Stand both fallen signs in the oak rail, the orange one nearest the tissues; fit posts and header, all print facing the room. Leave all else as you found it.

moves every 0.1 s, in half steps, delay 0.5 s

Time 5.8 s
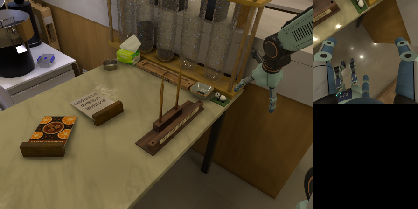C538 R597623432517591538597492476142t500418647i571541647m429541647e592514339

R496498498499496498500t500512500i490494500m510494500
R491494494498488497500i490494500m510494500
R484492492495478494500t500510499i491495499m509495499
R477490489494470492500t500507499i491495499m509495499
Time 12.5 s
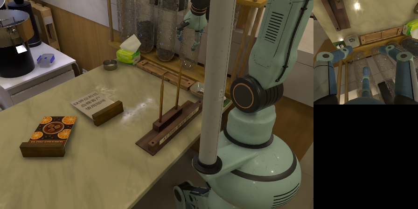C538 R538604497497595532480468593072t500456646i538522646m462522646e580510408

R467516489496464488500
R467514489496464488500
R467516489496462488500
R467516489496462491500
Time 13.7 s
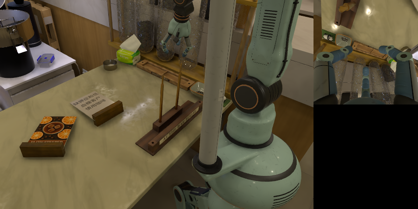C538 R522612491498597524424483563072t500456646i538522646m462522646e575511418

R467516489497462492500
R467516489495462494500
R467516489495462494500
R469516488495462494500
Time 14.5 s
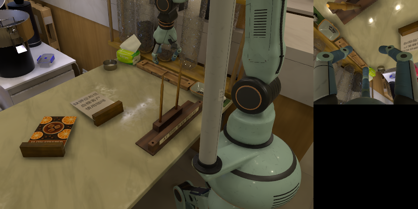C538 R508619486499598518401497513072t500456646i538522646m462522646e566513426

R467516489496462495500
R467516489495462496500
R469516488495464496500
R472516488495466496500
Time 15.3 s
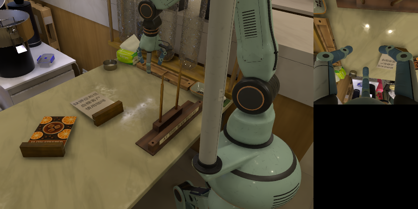C538 R494626481501599511410506456072t500456646i538522646m462522646e555518433

R467516489494462499500
R467516489494462499500
R467516489494462499500
R467516489494462499500
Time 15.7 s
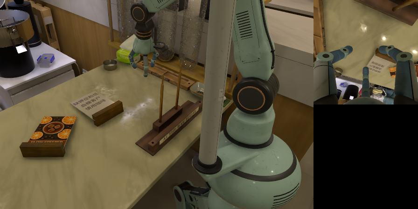C538 R487629479502600508425507434072t500456646i538522646m462522646e549520436

R467516489496462498500
R469516488496462498500
R469516488494462499500
R467516489493462500500
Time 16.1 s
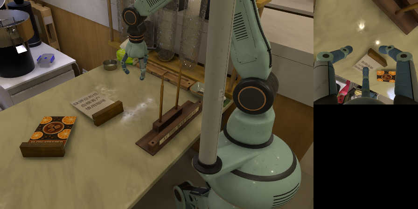C538 R480633476502600504447505415072t500456646i538522646m462522646e543523438

R467516489494462502500
R469516488496464501500
R467516489496462501500
R467518489494462499500
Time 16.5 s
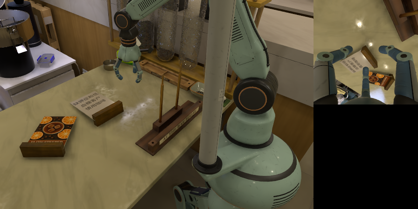C538 R473637473503600501474502403072t500456646i538522646m462522646e537527439

R469516491493462500500
R470516490494464502500
R467516489495462504500
R466516488495462504500
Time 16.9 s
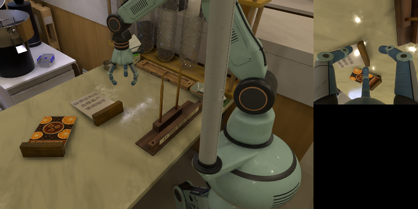C538 R466640470503600498502498400072t500456646i538522646m462522646e531531441

R469516488494464502500
R473516490494466502500
R470516490495466504500
R470520490495466504500
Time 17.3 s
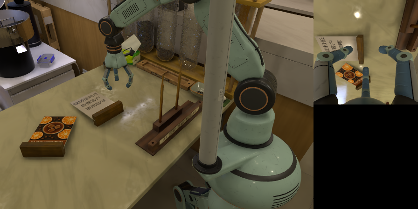C538 R460644468505600494530493405072t500456646i538522646m462522646e525536442

R477532489494472502500
R486542491497480502500
R492548493
R500548493
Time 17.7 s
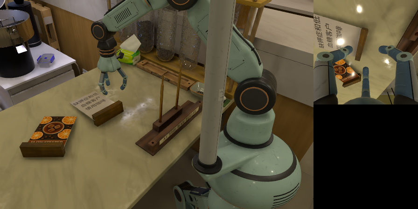C538 R453647465505599491556490418072t500456646i538522646m462522646e520541443

R502532496500500500500
R502516499
hold
hold
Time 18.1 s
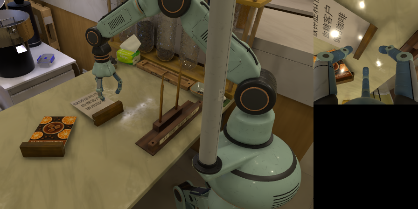C538 R448654463506599489572488431072t500456646i538522646m462522646e514547443

hold
R499504498
R500510497t500505500i496498500m504498500
R501520494498500501500
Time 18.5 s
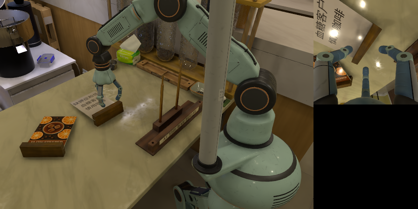C538 R448661462506599489573488432072t500456646i538522646m462522646e512550444

R502532493t500505500i496498500m504498500
R504540492t500505500i496497500m504497500
R504542492t500505500i496497500m504497500
R501534494t500505500i496497500m504497500
R500528497t500505500i496498500m504498500
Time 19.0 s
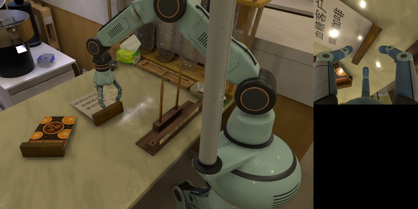C538 R448662462506599489572488432070t500457646i537522646m463522646e512551444

R500518497t500505500i496498500m504498500
R502510499t500505500i496498500m504498500
Rt500505500i496498500m504498500
Rt500499500i496498500m504498500
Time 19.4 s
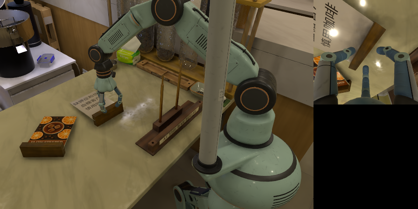C538 R449670460505599488572488432058t500464646i532518647m468518647e510554444

Rt500499500i496498500m504498500
Ri496498500m504498500
Ri496498500m504498500
Ri496498500m504498500
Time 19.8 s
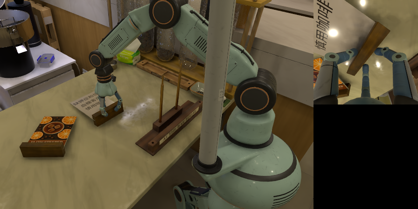C538 R449674459505599488572488432047t500470646i528516646m472516646e509556445

Ri496498500m504498500
Ri496497500m504497500
Ri496497500m504497500
Ri496497500m502499500
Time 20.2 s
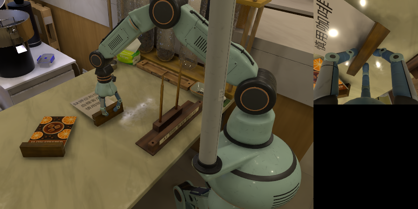C538 R449674460505599488572488432040t500470647i523513646m477514646e509556445

Ri495497500m499500500
Ri495497500
Ri494496499
Ri494495499
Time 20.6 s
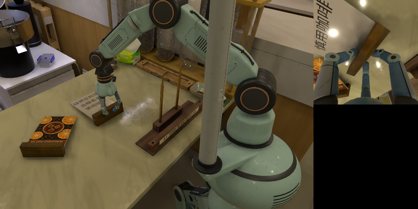C538 R449674459505599488572488432034t500470647i519511647m481511647e509556445

Ri494495499
Ri494494499
Ri493494499
Ri493494498
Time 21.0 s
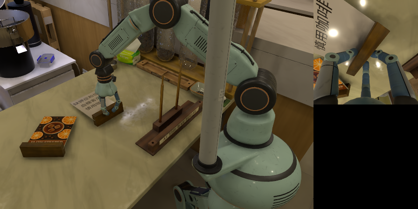C538 R449674459505599488572488432031t500469647i516510648m482511647e509556445

Ri496495497m502499499
Rt500511496i486489490m513493494
Rt500521492i476483481m523487486
Rt500527488i471480474m527484481
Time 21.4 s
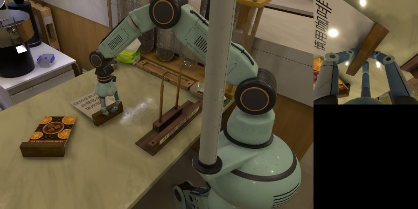C538 R449674459505599488572488432029t500469647i512509648m481511647e509556445

Rt500527488i478480478m519486486
Ri478480479m517487487
Ri479480479m519487485
hold
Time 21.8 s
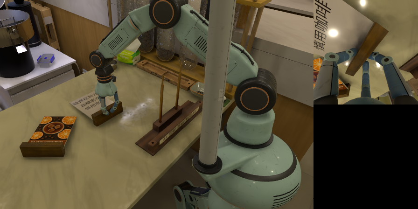C538 R449674459505599488572488432024t500469647i507508647m484509645e509556445

hold
R500496500
R501490502503502500500
R505478504508508501500
R510466507516514501500i480479480
R514458512520518500500
R515458514524520502500i477481478
R520474517528522502500
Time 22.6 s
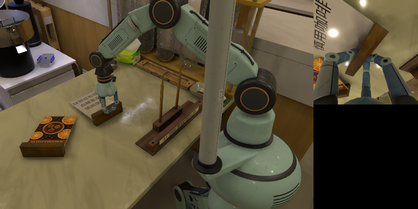C538 R449674460505599488573488432016t500470646i502507645m491507642e509556445

R525490521530524500500
R528500524530524500500
R527504527531524502500
R529506526531526502500
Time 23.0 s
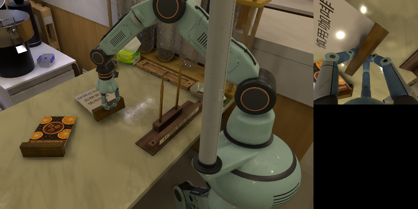C538 R451668462504600497566495425016t500469647i502506644m491507642e512550442

R529506526531526502500
R529506526531526502500
R529506526533526501500
R528506524533526501500
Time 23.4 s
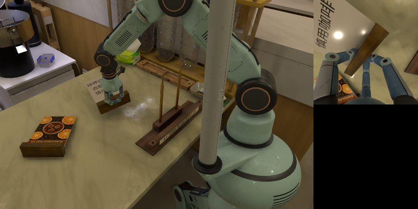C538 R456665467504598517552512416016t500470646i501507644m491507642e515544439

R526506526533524501500
R527508527530524500500
R526508526530524500500
R526506526530524500500
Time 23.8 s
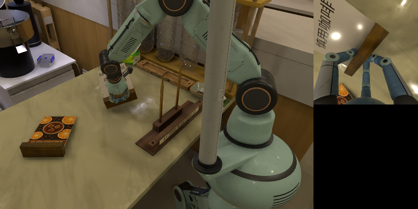C538 R462667473508593537535532412016t500470646i501507644m491507642e514544437

R526506526530524500500
R527506527533526501500
R529508526533526501500
R528508524532524499500
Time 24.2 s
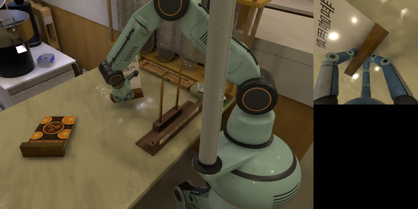C538 R468668480516583554519551416016t500470646i501507644m491507642e511547437

R527508527532524499500
R528508529531526502500
R526508528531526502500
R526512526530524500500
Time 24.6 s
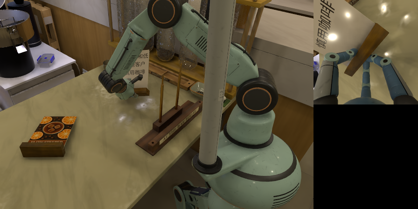C538 R474669486526569567503569428016t500470646i501507644m491507642e506554437

R524516522526520498500
R520524520522516499500
R515532517516512501500
R511534512512508499500
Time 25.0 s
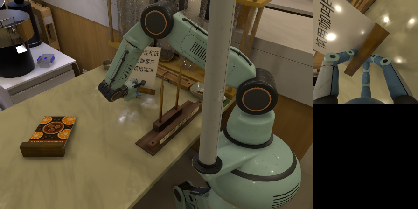C538 R480671492539554575490583445016t500470646i501507644m491507642e502563439

R508528507509506499500
R504518505507504500500
R502508503
hold
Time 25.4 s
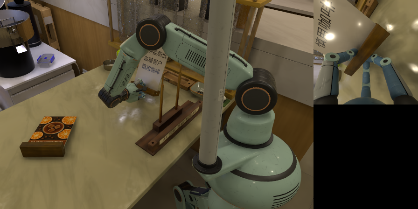C538 R486674498551540576483592464016t500470646i501507644m491507642e498574442

R502500499
hold
hold
Rt500524490i480482482m517488488
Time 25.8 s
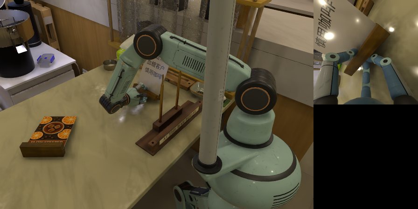C538 R487680500555535576481594471016t500470646i501507644m491507642e496583444

R500500500497500500500t500520492i485484486m513491492
R498502501491500501500t500517493i488486489m510493494
R497504500486500505500t500515495i490488491m507494496
R496502495485500511500t500513496i492488493m506495497
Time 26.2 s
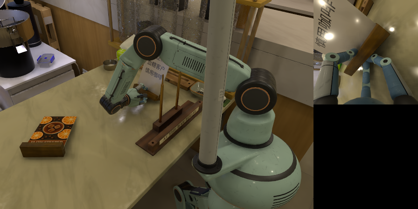C538 R488681500555535576481594471016t500470646i501507644m491507642e496583444

R494500492485500513500t500512496i493489494m505496498
R490500490483500515500t500512496i493490494m504496498
R490500490482500516500t500511496i493491494
R491500491482500516500m503497498
R493500490482500516500i494491494
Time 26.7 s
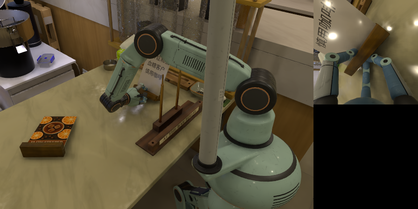C538 R487681500554540574479591465017t500470646i501507645m491507643e497581444

R491502491480500517500t500512497
R492502493480500517500t500512497i494491495m503497498
R494500495482500516500t500511497i495491495
R496502495482500516500t500507498i497494497m501497499
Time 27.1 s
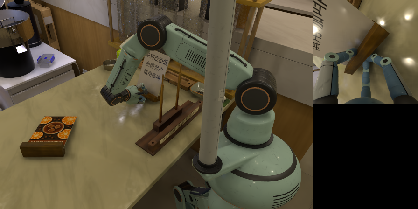C538 R486682498549554568470584455018t500468647i502507645m490507644e499573445

R495502494485500511500t500504499i503498498m496502501
R495500494490500507500t500499500i516502500m488507503
R494496495494500505500t500494501i525511502m484510503
R494492495t500494501i522511502m486508502
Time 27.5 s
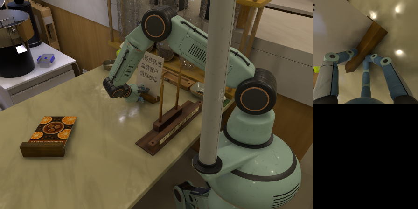C538 R484682496542568560461573444018t500470646i502507645m489508644e503566446

R494488492
R493484490
R490478490
R489468488t500501500i500499500m501500500
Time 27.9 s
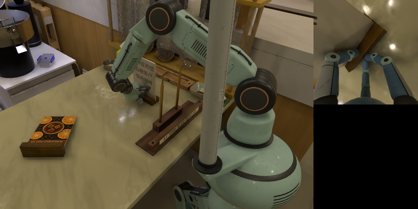C538 R483682494536577553455564438019t500473645i506506644m486508645e506562447

R490452490500500503500t500504499i495497499m505497499
R494436492497500510500t500503500i498498500m502499500
R498418497495498516500t500503499i496498499m504498499
R501404502494498522500t500499500i501500500m499500500
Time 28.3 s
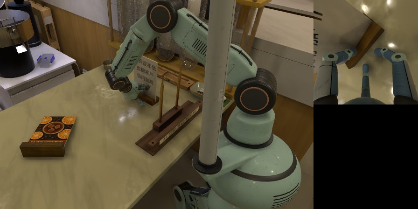C538 R481680493535578552455563437049t500467646i527516646m472516647e507560446

R504398505490498524500t500500501i501501501
R504396505490498524500t500500501
R504394505492496526500
R505398506492496526500
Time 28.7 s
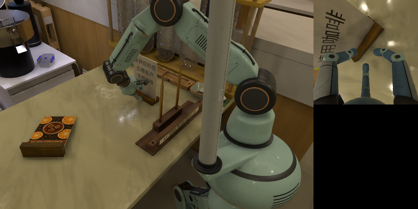C538 R479670490532579551453561436043t500469646i525515646m475515646e511552443

R509408513490498527500
R515422517490498530500
R523440525490496530500
R530456530491496529500
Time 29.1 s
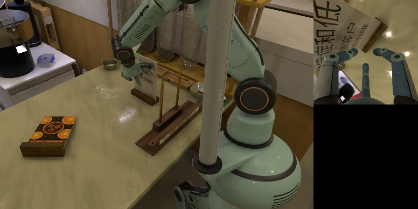C538 R479649491517587547444547432044t500470647i526515647m474514646e527534440

R532472534492498523500
R530486535495498516500
R522496526497498510500
R513500515
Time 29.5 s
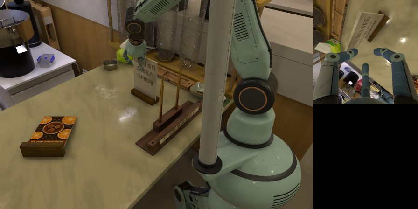C538 R480629493497591541438530428044t500470647i526515647m474514646e546521435

hold
R501500502
hold
hold
